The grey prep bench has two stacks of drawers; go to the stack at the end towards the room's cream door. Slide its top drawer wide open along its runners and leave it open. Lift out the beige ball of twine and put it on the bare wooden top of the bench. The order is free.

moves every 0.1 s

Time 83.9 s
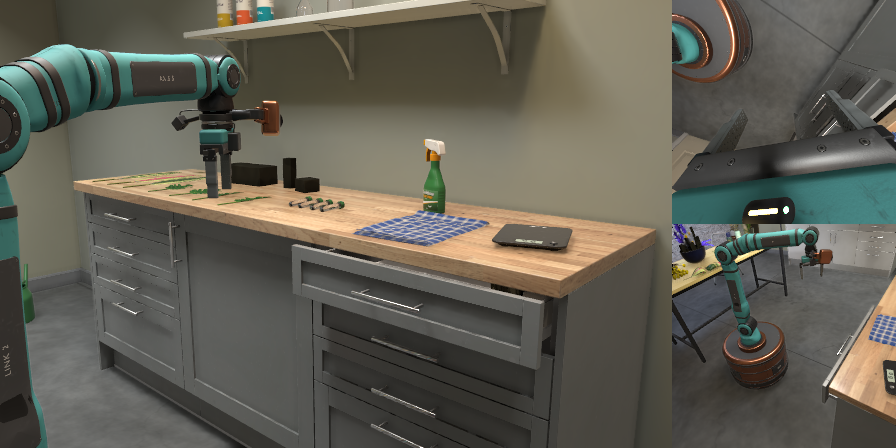C511 R436548554500600500505500600110

R499499499500500500460
R505503500502501499460
R515510502504503498460
R529520504507506497460
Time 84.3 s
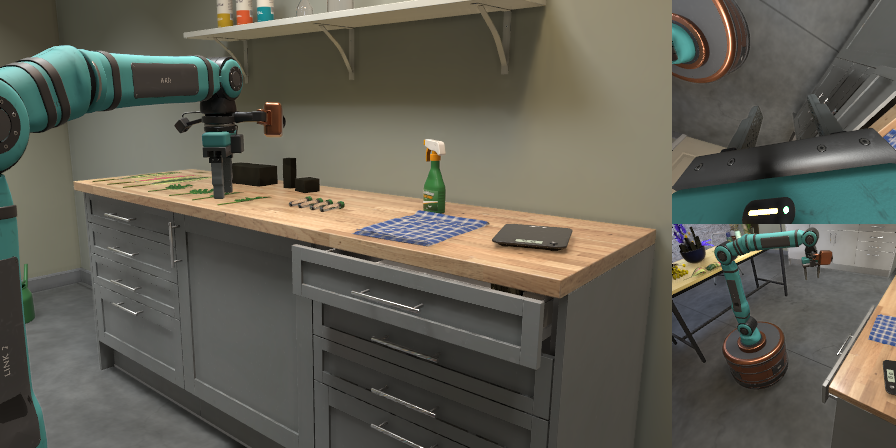C511 R439549555501600502507498600053

R542529507510509496472
R552536508512511495500
R557539509513512494500
R559541509514513494500
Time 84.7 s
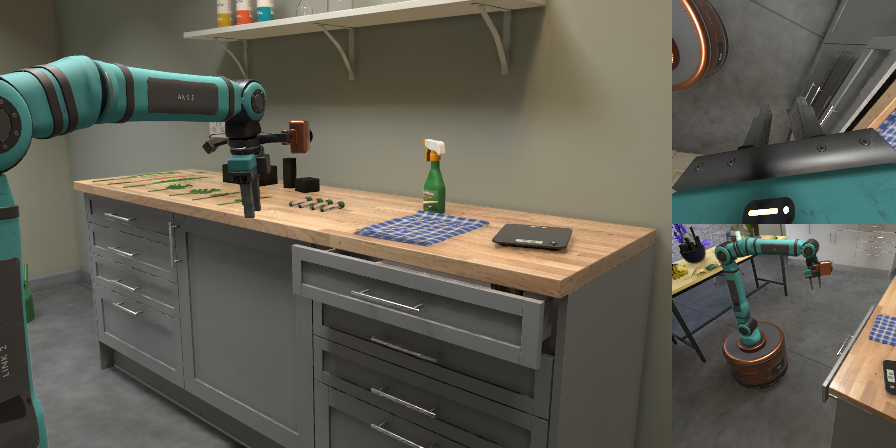C511 R455561558507599514518485597036

R560541510514513493500
R561541510514513493500
R561542511514513493500
R561543511515513493500
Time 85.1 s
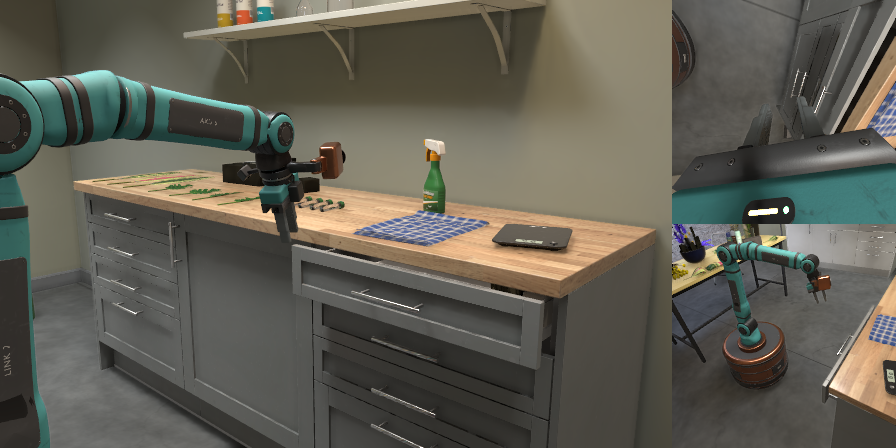C511 R474574561516595527529470591036

R560543512515513493500
R560542513515513493500
R559543514514513493500
R559544516514513493500
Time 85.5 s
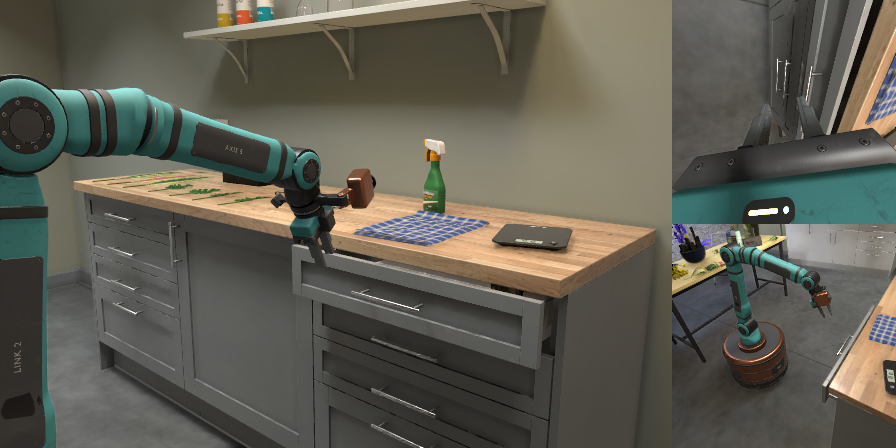C511 R493588565527589538539454580036

R558544516514513493500
R556544518515513493500
R555545520515513494500
R551544522514513494500
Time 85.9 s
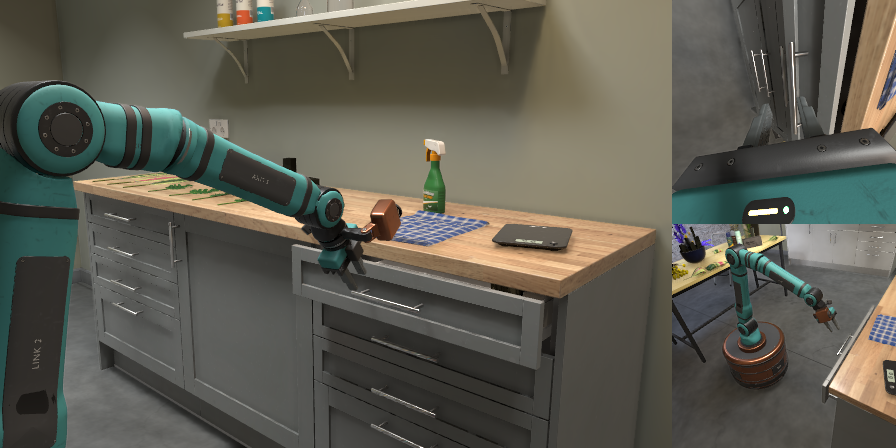C511 R510602571538580546545440566036

R546542523513512494500
R537538522511510495500
R529532521509508496500
R521524518506505497500
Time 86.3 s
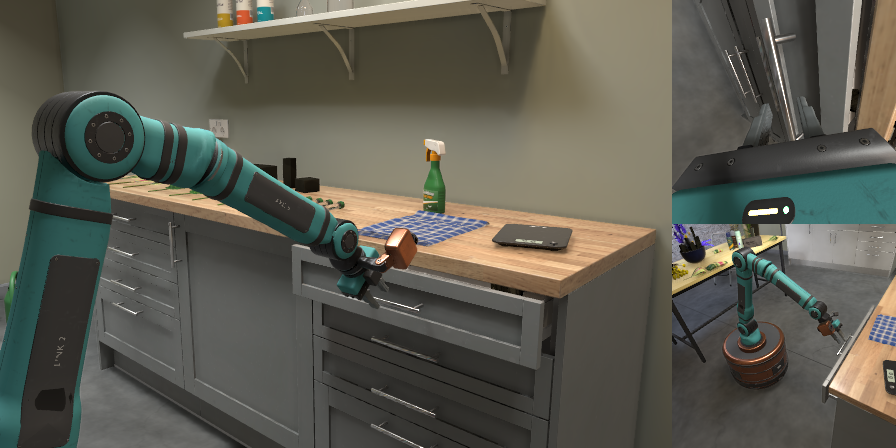C511 R523614578547573550549431554036

R514517513
R508510508
hold
hold
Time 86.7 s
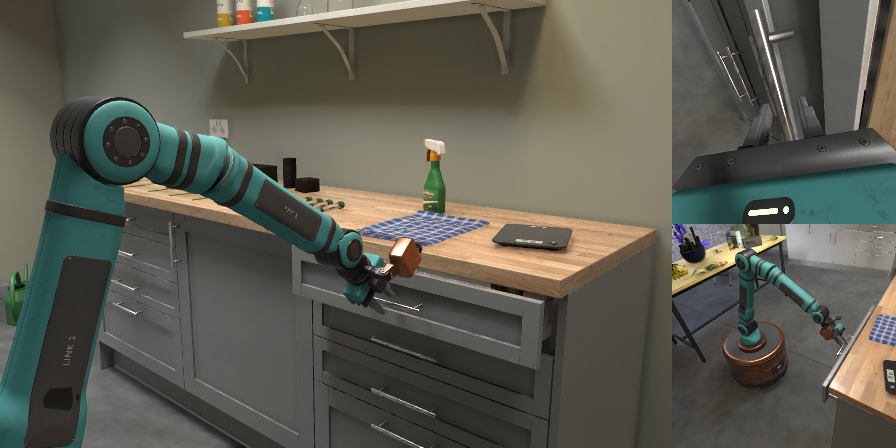C511 R526618581548571551549430552036

hold
R499499500
hold
R499498500500500500464
hold
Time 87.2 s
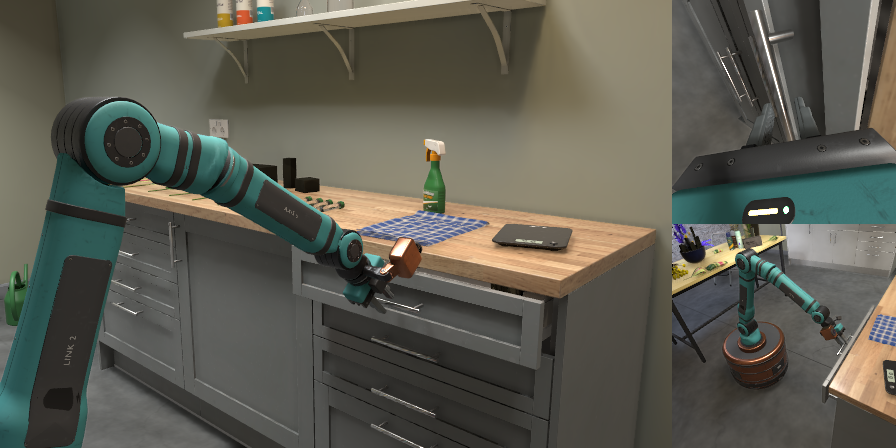C511 R526618581548571551549430552019

hold
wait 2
R497497497
R494497494
R488497487501500499500
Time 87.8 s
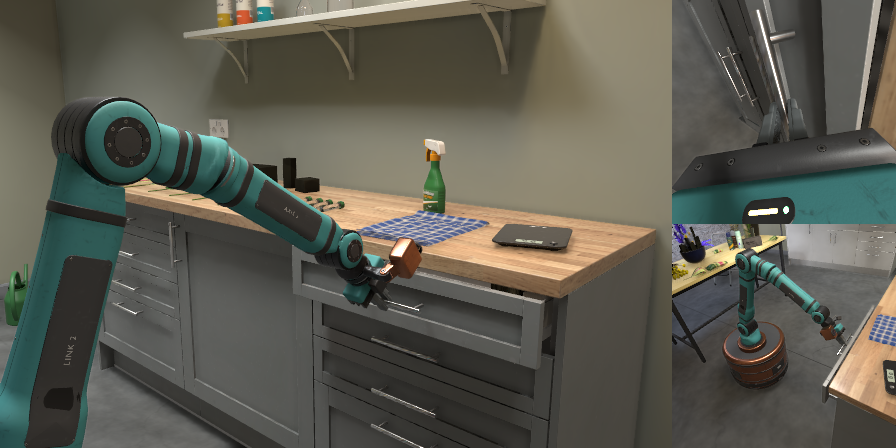C511 R525618581548571551549430552012

R482497480
R474497472
R467497465500500500500
R460498458499500501500
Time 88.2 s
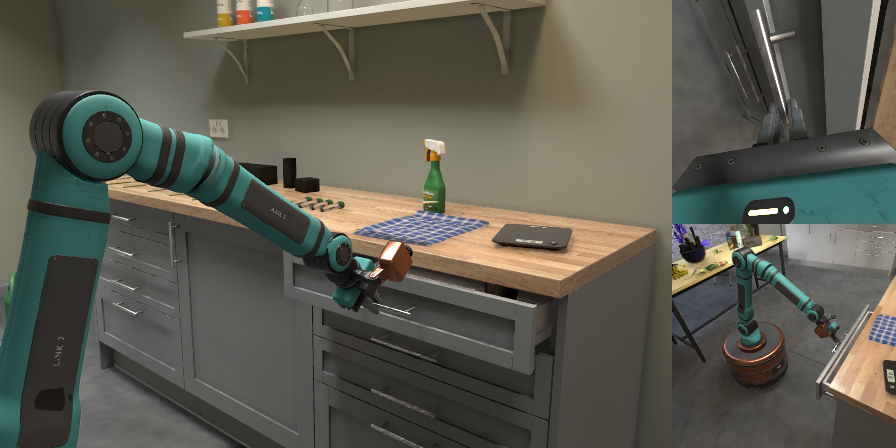C511 R520618575549571551549429551012

R455498453498500502500
R452498449497500503500
R451498448496500504500
R451498447496500504500
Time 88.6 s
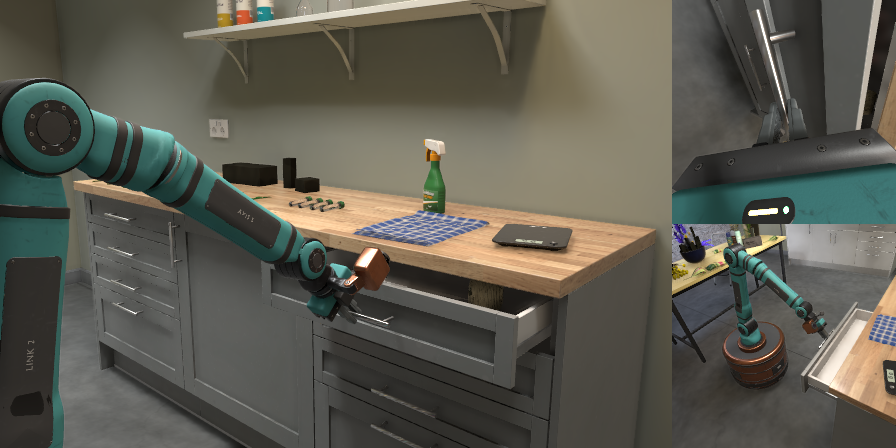C511 R505619559548572550549431552012

R451498447496500504500
R450498447496500504500
R450498447495500504500
R450498447495500504500
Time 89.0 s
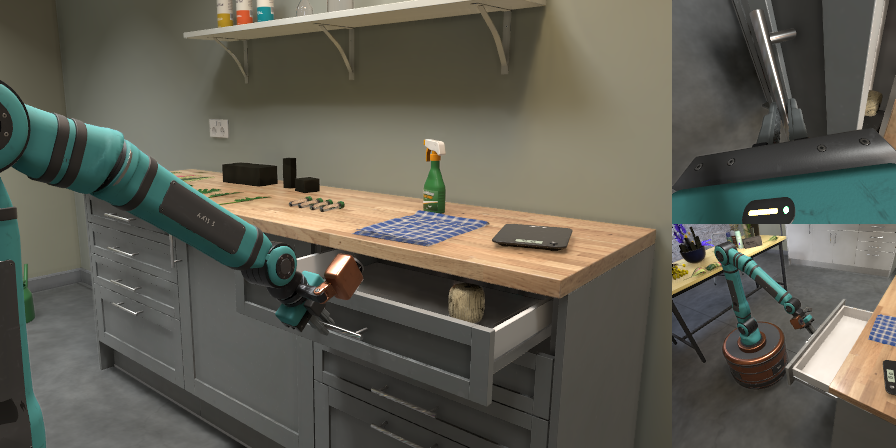C511 R489619543546575548551434554012

R451498447495500504500
R451498447496500504500
R451498447496500504500
R453498450496500504500
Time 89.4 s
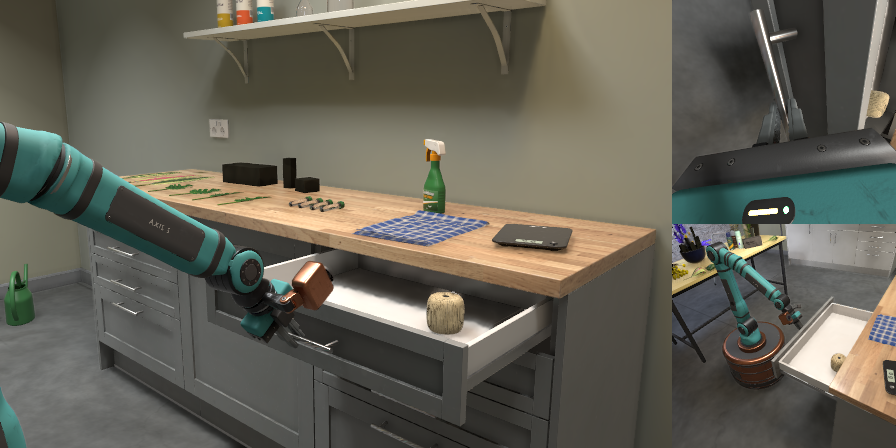C511 R474619527543578546553437556012

R456498454496500504500
R462498460
R469498467497500503500
R476498475
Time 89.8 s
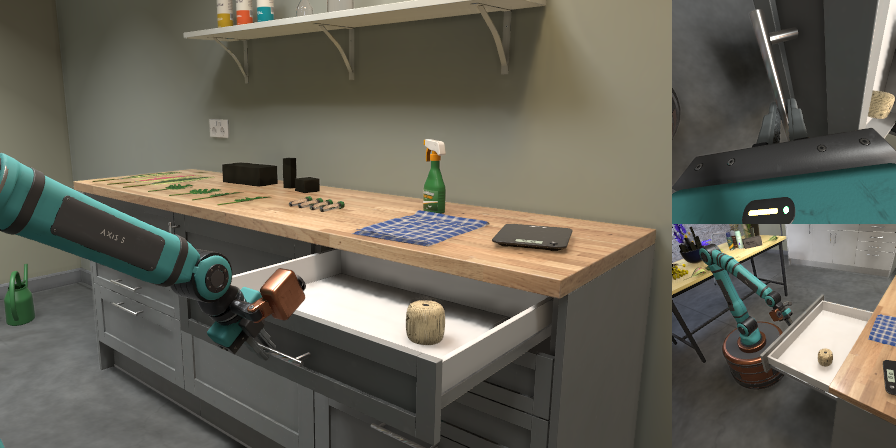C511 R463619515542580544555440558012

R483498482
R489498488498500502500
hold
hold
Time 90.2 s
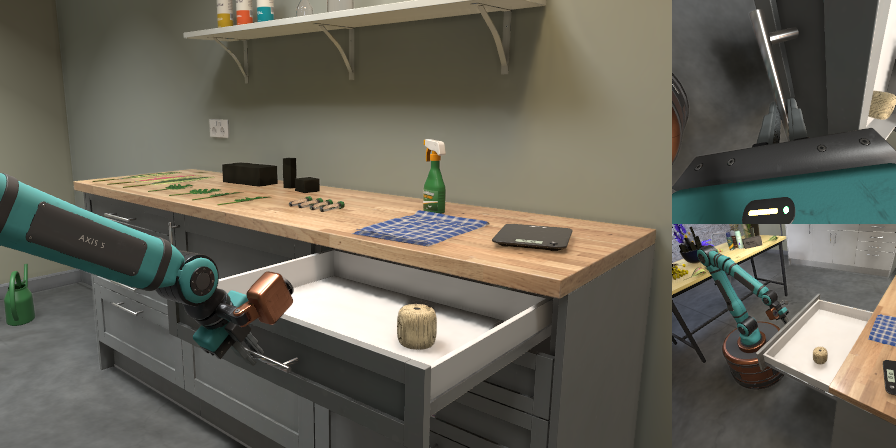C511 R457619509541581543555441558012

hold
hold
R498494498499500501538
R496490496
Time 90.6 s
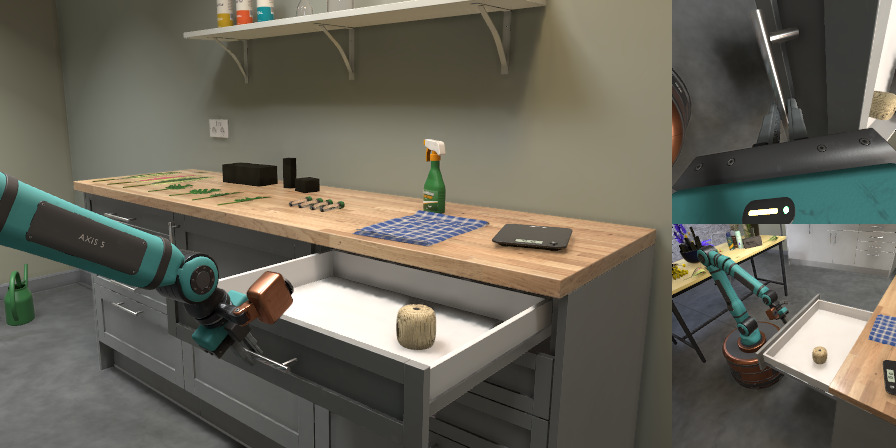C511 R457619509540581542556442559013

R492480492
R490471489499498499500
R490458488495493498500
R494447489492488496500
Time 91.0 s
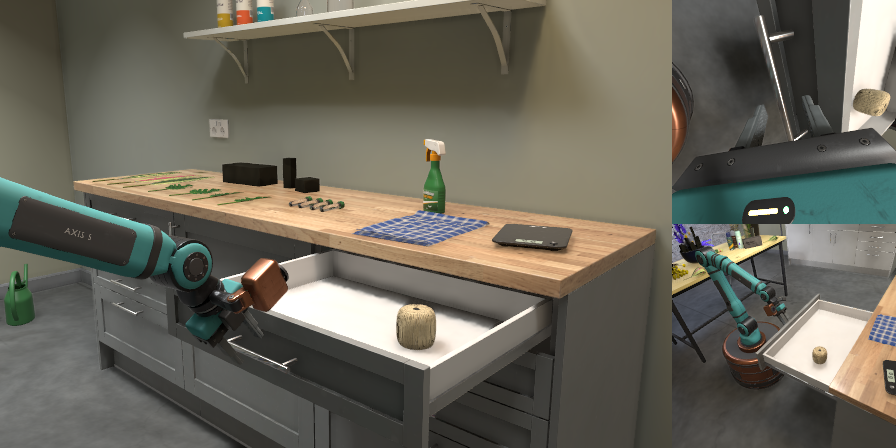C511 R455611506540582542554443561050

R505440494488483494500
R518438501487481493500
R534444510486479493500
R546453517486479493500
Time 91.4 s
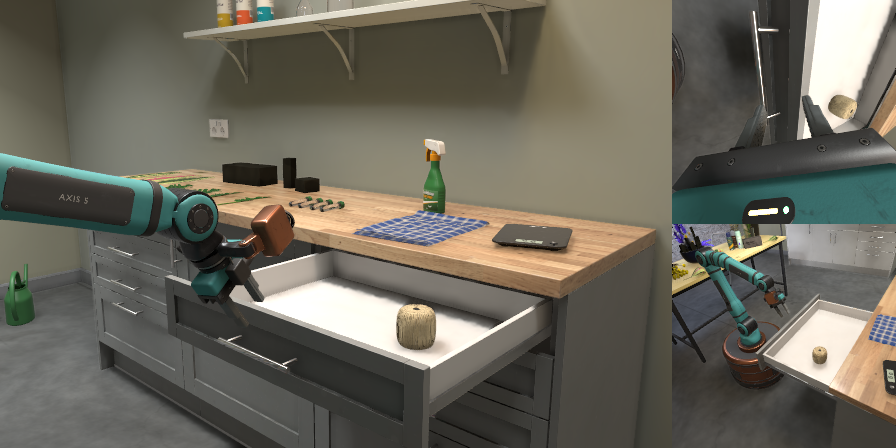C511 R457595505538584538540448575050

R556465522486479493500
R562475525486479493500
R566484527486479493500
R567491528486479493500
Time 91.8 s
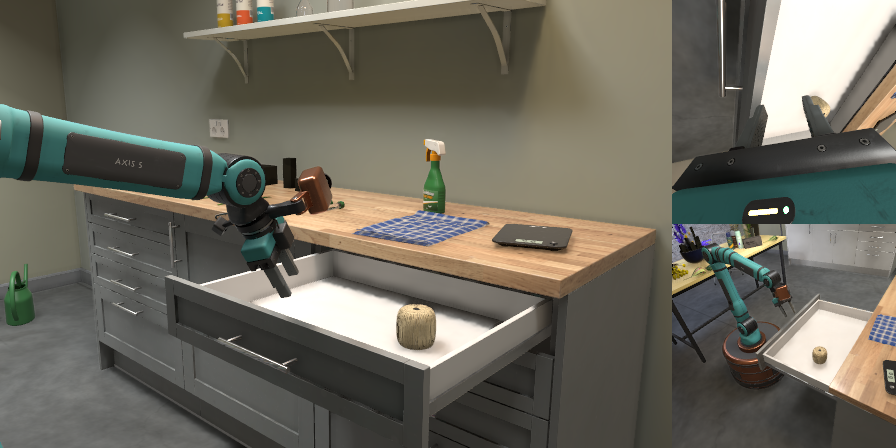C511 R477583512535588533514460591050

R568497528486479492500
R568502528486480492500
R567506529486480492500
R566511529486479492500
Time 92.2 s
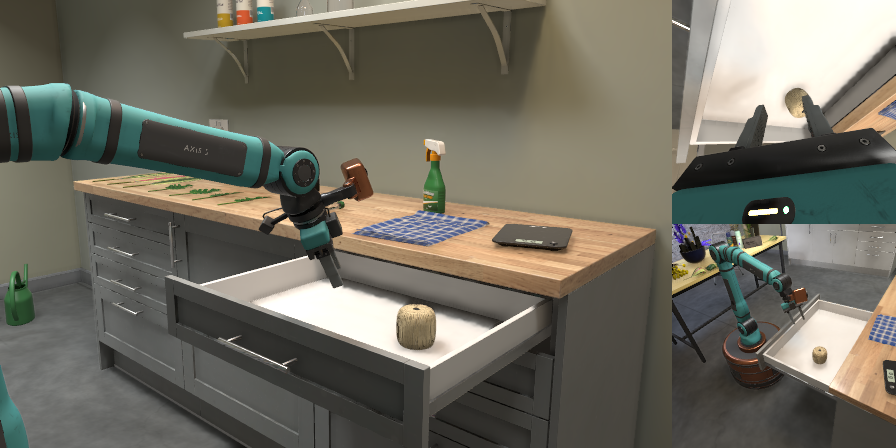C511 R496583520535590527494473596050

R565516529486479492500
R564519528486479492500
R557522525487481493500
R548523522489484494500
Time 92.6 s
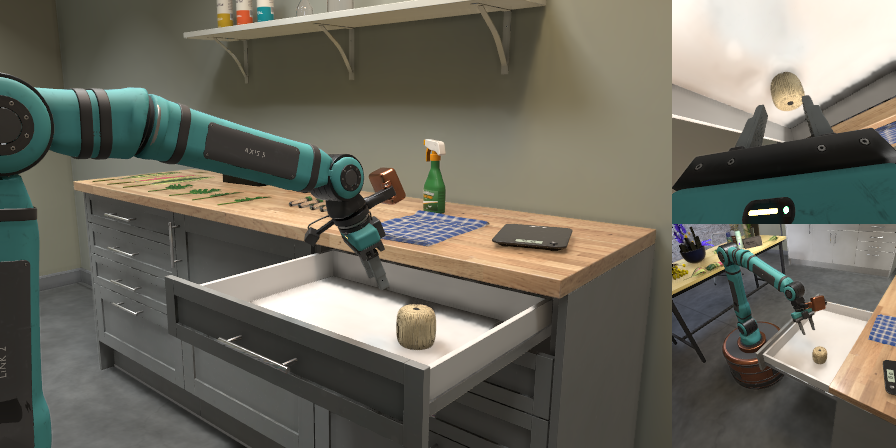C511 R517588529537591521470490595050

R535521517492488495500
R525518513495491497500
R514511508497495498500
hold
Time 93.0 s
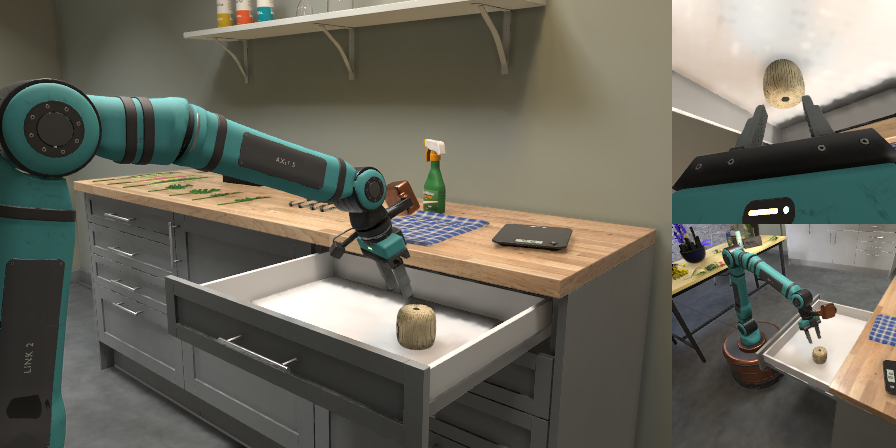C511 R529595535538591518457500590050

R502501501
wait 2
R499499499
hold
R498498498
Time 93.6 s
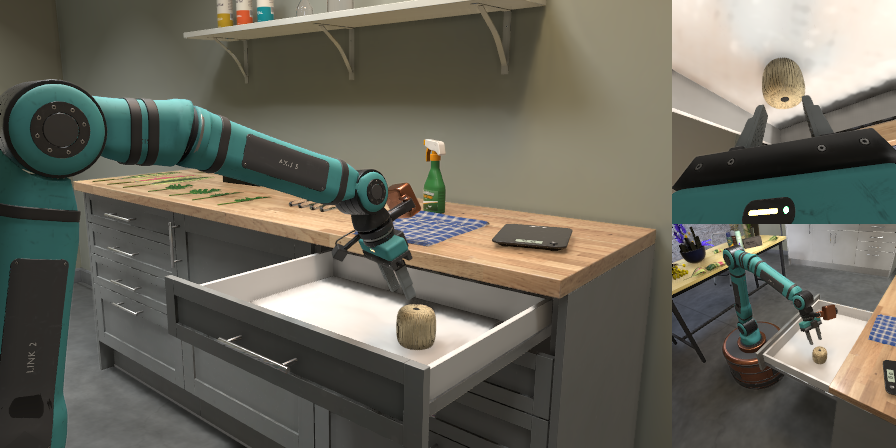C511 R530596535538591518456501590050

R498497498
hold
hold
hold
R500503500500500500540
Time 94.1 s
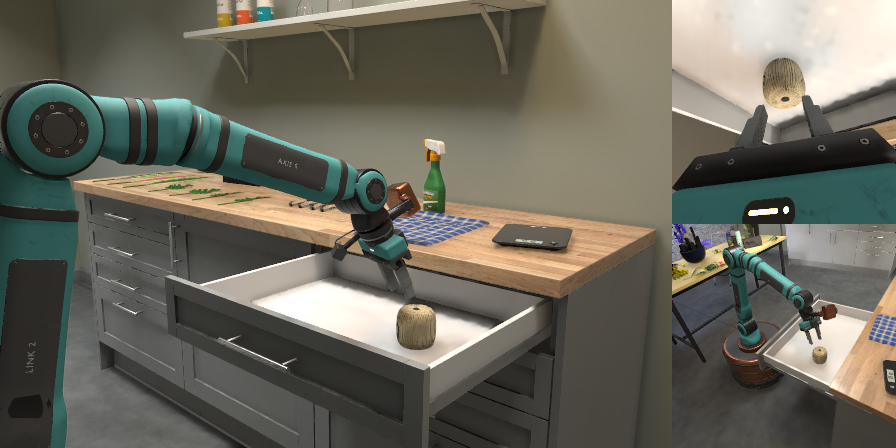C511 R529596535538591518456501590050

R502510500500500500540
R506520502501499500540
R510529504501499500539
R514538506
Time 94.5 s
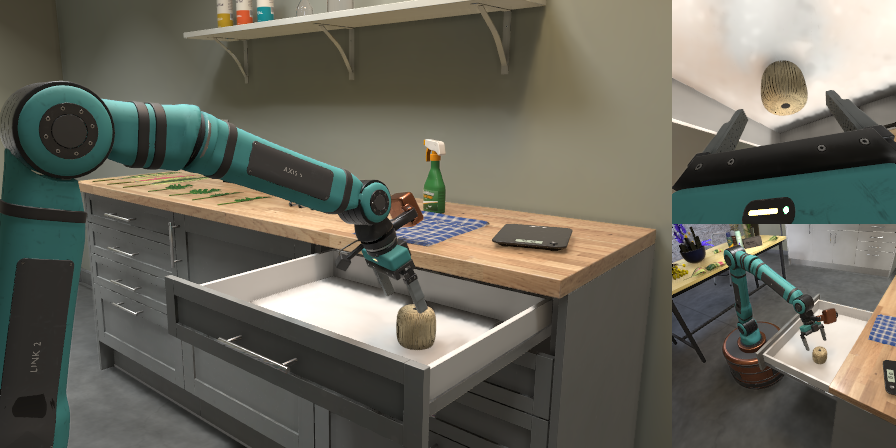C511 R531601536538591518455501590110

R516544508
R516542508
R514536507
R511526504
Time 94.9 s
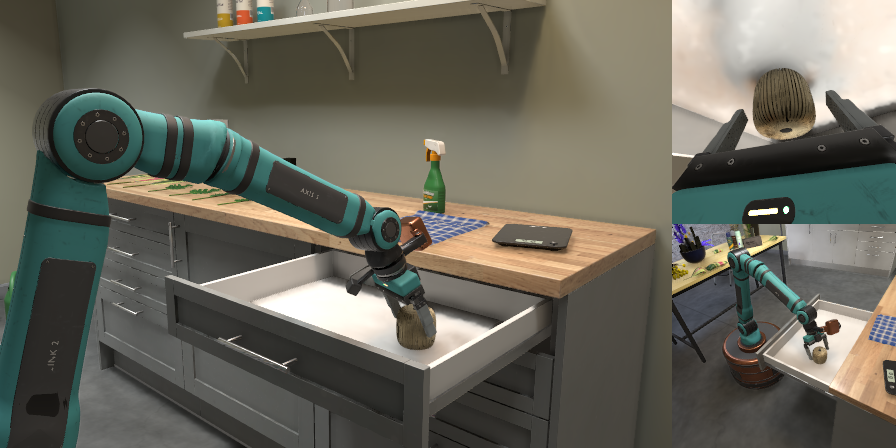C511 R536614539538591519455500589110

R507517502
R504509501
hold
hold
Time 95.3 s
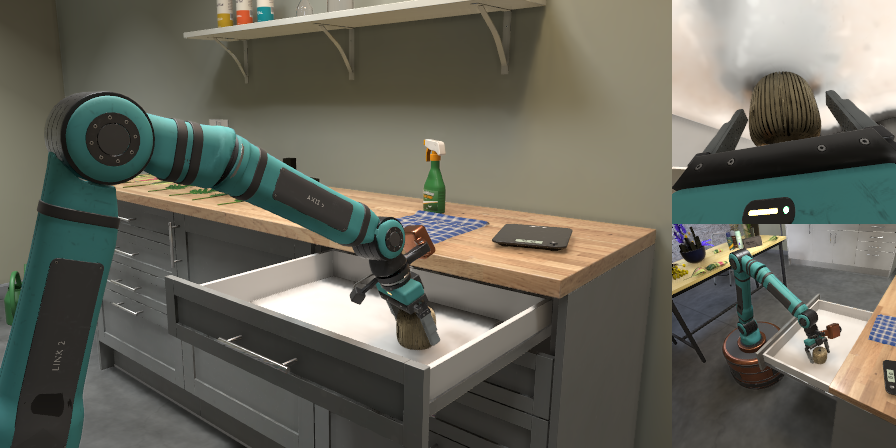C511 R538619539538591519455500589110

hold
hold
R499499499500500500462
hold
hold
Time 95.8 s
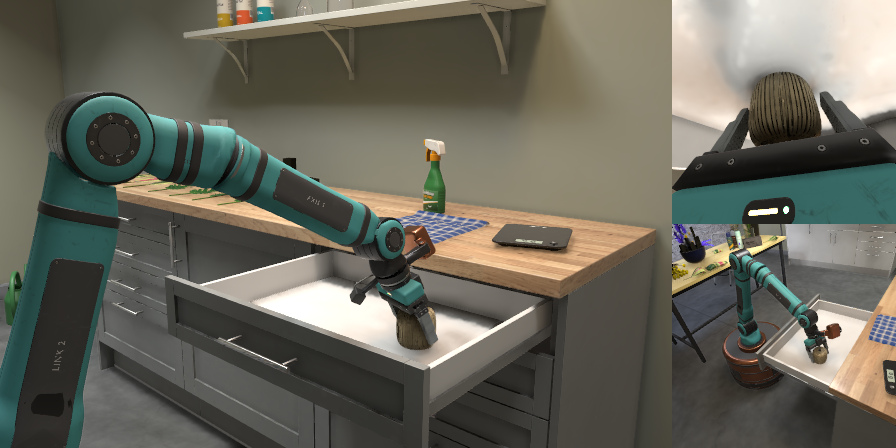C511 R538619539538591519455500589095

hold
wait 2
R499495499
R499490499
R499480500
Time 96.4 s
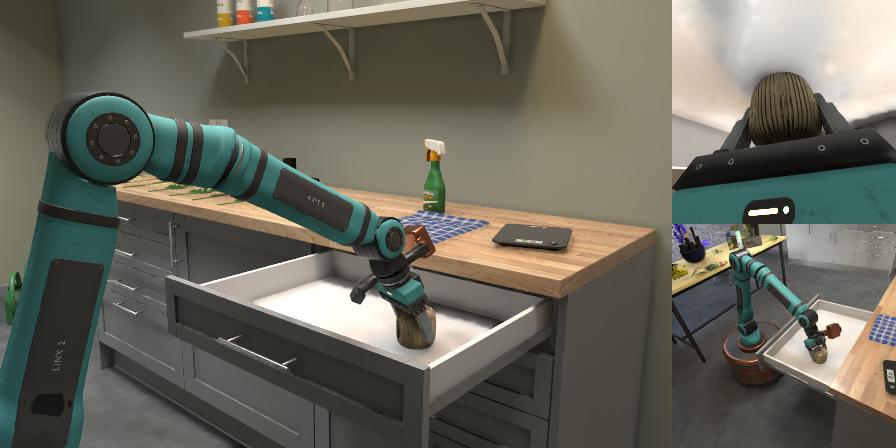C511 R538619539538591519455500589077

R499468500
R500454501
R501442502
R503434505
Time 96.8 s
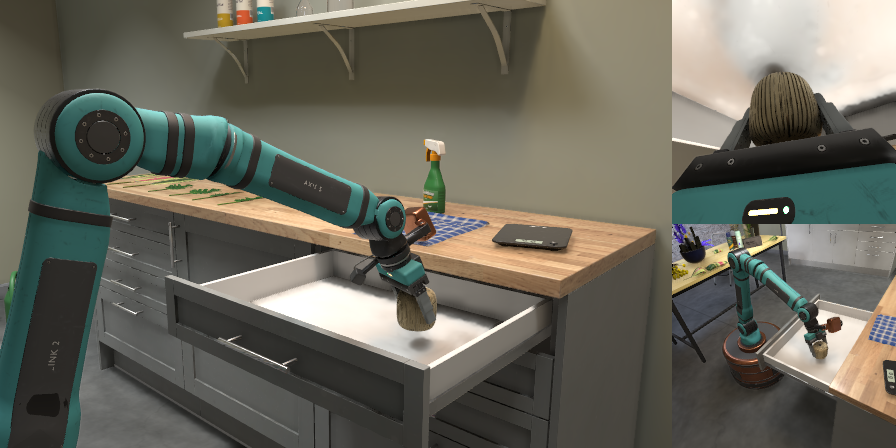C511 R539607540538591518455500589077

R506430509
R510430514
R514432520
R519438528
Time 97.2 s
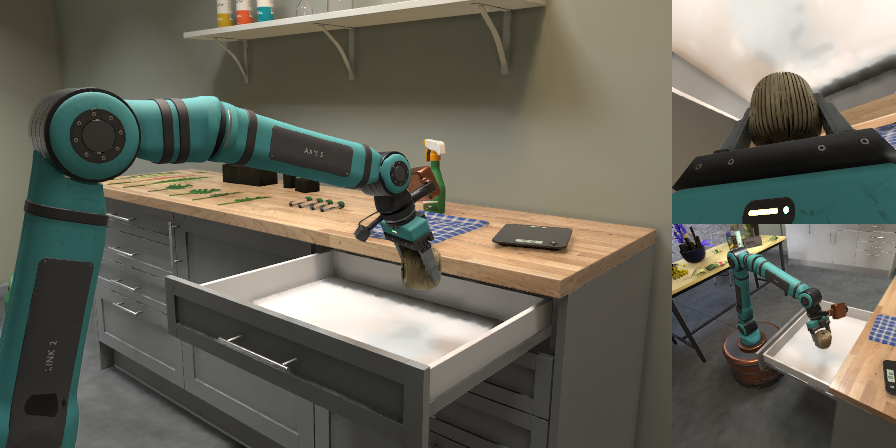C511 R541586544538591518455500589077

R525446536
R530457543
R535469549
R538480553
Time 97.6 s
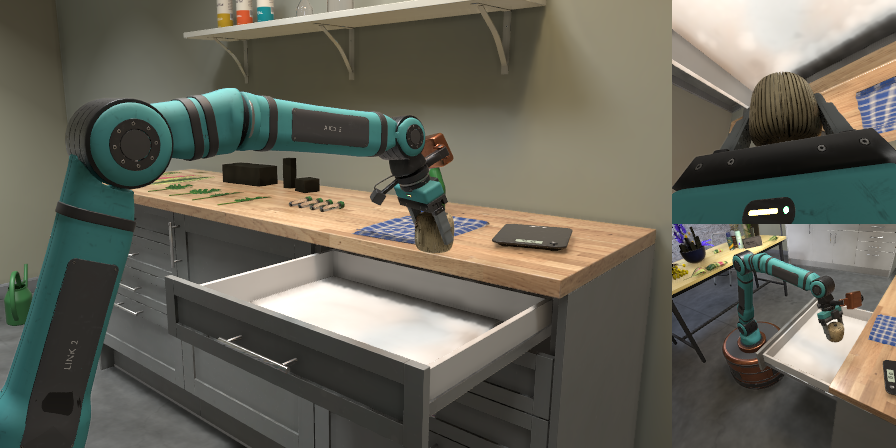C511 R550571556538591518455500589077

R540490556
R540497557
R540502558
R537507554
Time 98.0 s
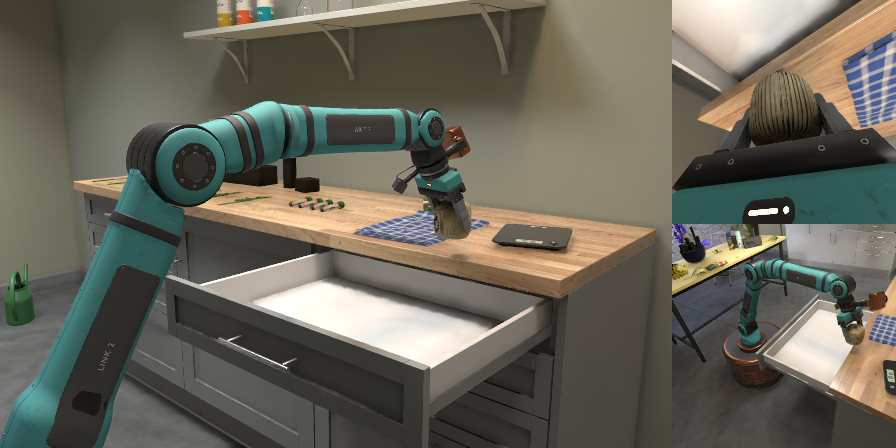C511 R564570574538591518455501589077

R533513547
R525518535
R515520522
R507517511
